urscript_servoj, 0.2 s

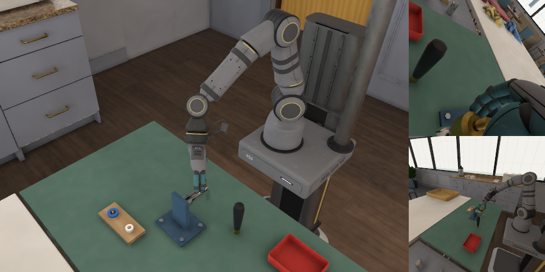R joints 47 8 32 122 44 40 -90, 444 -9 127, 0 0 -100, 74 68 0, 44, tips 13 11 104, 20 67 105, 5 68 105. Torso joints 503. Base. Camera 943 516 899, -54 -55 -64, -72 70 0
servoj([0.8185, 0.1319, 0.5619, 2.1247, 0.7764, 0.6959, -1.5706])
rq_move(116)
set_thumb([0.013, 0.011, 0.104])
set_index([0.020, 0.067, 0.105])
set_middle([0.005, 0.068, 0.105])
set_torso([0.503])
set_base([0.000, 0.000, 0.0000])

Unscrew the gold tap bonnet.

servoj([0.7621, -0.0269, 0.5813, 2.2800, 0.7816, 0.3941, -1.0937])
rq_move(114)
set_thumb([0.012, 0.011, 0.104])
set_base([0.000, 0.000, -0.0003])
